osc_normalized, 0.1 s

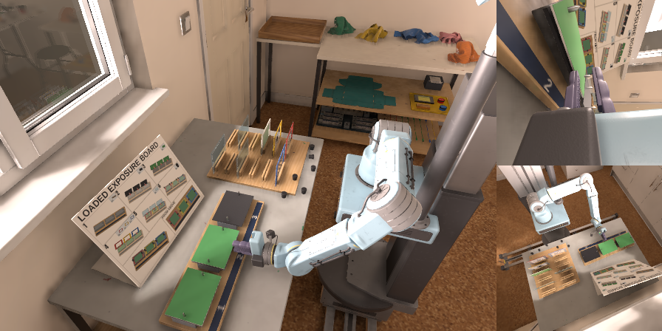R 468 447 795, 99 2 -13, 13 0 99, 18. Base. Camera 238 1016 1665, 24 -72 -65, -95 -31 -1

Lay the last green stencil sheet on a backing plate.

[-0.014, -0.017, 0.075, -0.014, 0.035, -0.014, 0.50, 0.000, 0.000, 0.000]
